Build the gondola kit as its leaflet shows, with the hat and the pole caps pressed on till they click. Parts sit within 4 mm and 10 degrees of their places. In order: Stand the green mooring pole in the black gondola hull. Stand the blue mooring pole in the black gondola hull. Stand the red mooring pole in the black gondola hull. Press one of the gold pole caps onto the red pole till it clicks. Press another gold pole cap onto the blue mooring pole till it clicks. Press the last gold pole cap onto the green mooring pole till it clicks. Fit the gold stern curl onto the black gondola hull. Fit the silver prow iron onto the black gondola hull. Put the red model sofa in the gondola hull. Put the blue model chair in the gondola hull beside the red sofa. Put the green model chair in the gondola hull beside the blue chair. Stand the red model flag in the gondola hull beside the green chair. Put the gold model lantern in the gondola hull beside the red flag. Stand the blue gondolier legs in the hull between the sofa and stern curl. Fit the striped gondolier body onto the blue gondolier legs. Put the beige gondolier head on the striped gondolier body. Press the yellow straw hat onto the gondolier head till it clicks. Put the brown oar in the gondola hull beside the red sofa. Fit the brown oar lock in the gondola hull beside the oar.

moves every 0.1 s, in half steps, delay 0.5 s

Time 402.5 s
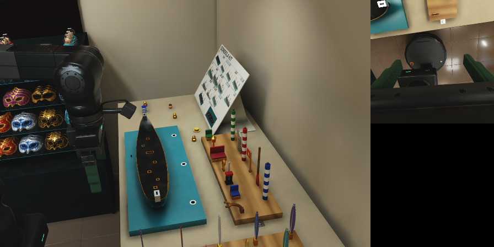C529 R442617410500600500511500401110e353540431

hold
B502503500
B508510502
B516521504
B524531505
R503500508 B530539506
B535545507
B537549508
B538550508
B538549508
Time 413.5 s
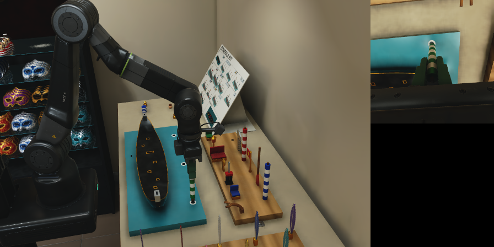C529 R493665466500600500516500401015e423549485

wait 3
R497500501
R497506501
R497510501
R497510501
R497508501
R497508501
R497508501
R497508501
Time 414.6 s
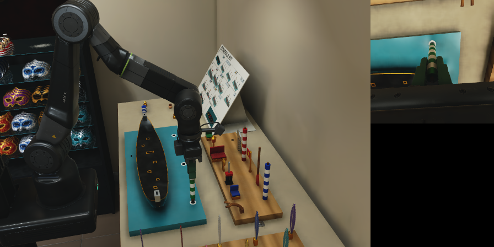C529 R493665466500600500516500401015e423549485

R497508501
R498508499
R500506500
hold
R497500501
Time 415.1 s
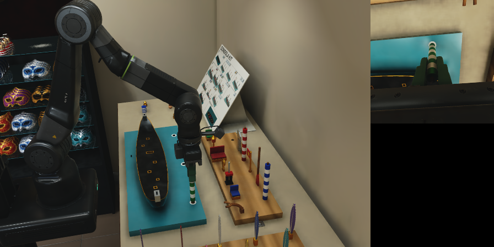C529 R493668466500600500516500401015e425550485

hold
hold
hold
R497498501500500500517
hold
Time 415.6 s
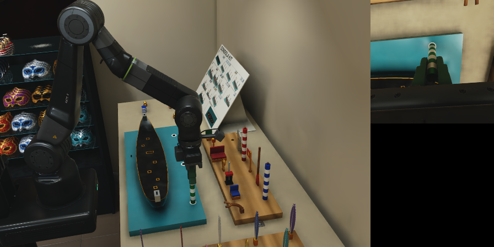C529 R493670466500600500516500401015e426550485

hold
hold
hold
R498480499
R498458499
R497444501
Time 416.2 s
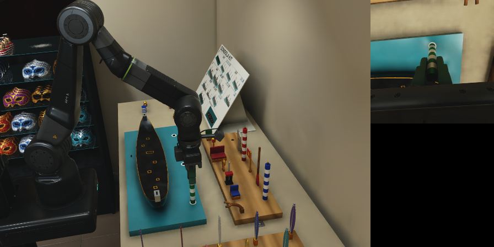C529 R493670466500600500516500401025e426550485

R499440502
R504440502
R513442500500500500504
R547452501
R582468503
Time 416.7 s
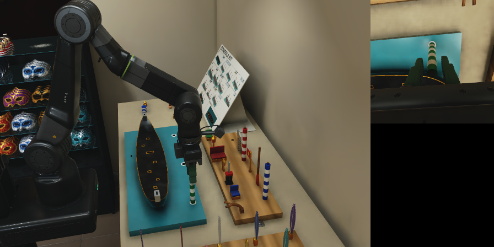C529 R493666466500600500516500401032e423549485

R603484503
R607492503
R607496503
R607498503
R607500503
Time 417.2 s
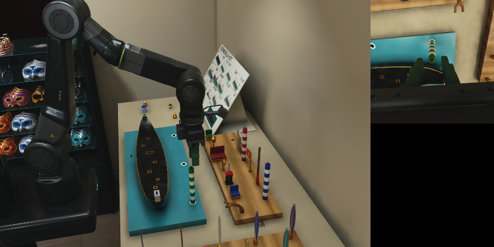C529 R497651466500600500516500401032e419547486

R607500503
R597504502
R580510502
R549518501
R518524501
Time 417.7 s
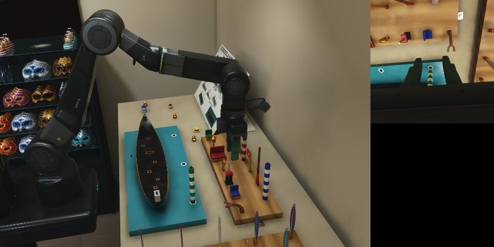C529 R527648467500600500516500401036e441559485

R500516500
R497506501
hold
hold
R497520501
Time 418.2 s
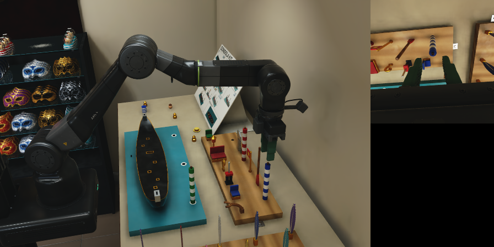C529 R550651467500600500516500401036e461576485

R496542500
R497556501
R497556501
R497550501
R497538501
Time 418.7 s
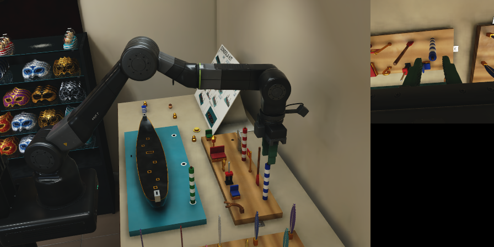C529 R551654467500600500516500401036e461577485

R498520499
hold
hold
R499496502500500500464
R499498502
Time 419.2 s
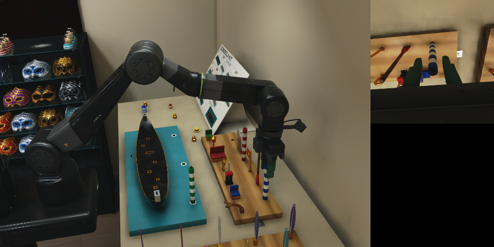C529 R550667467500600500516500401036e464580485

hold
hold
hold
hold
R497494501
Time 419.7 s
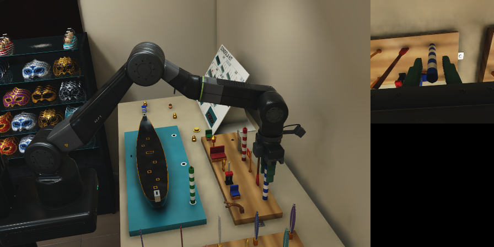C529 R550670467500600500516500401036e465581485

R497478501
R497460501
R495444502
R494432503
R483418507
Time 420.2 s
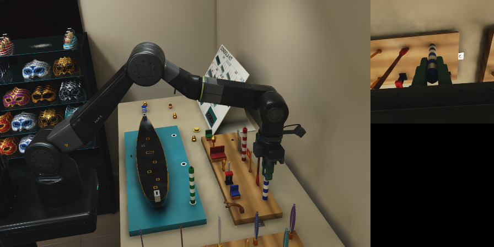C529 R551670467500600500516500401015e465581485

R468410512
R444420524
R421444533
R408472539
R405494542
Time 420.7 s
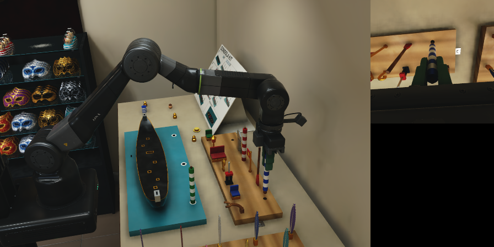C529 R550659467500600500516500401015e462577485

R405508546
R406512552
R410512558
R414512563
R420512568
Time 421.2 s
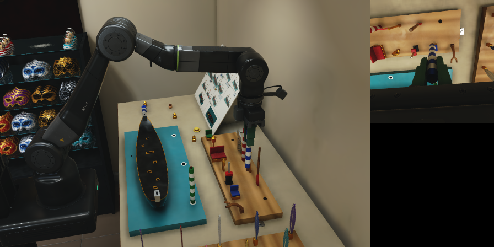C529 R534642474501600500516500401015e445562489

R425514576
R430514580
R434516580
R439526579
R445538573
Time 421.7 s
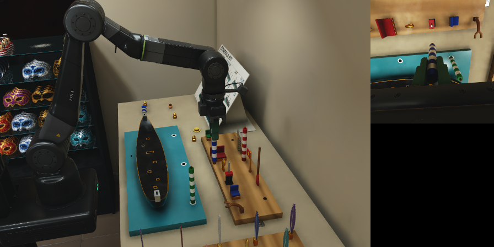C529 R510645489500600500516500401015e425550493

R458552552
R474560531
R489552512
R496536503
R498518499
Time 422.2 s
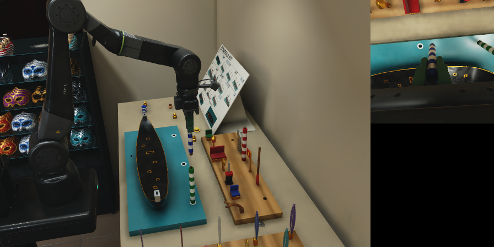C529 R492651510500600499516499401015e412546499

hold
hold
hold
hold
hold
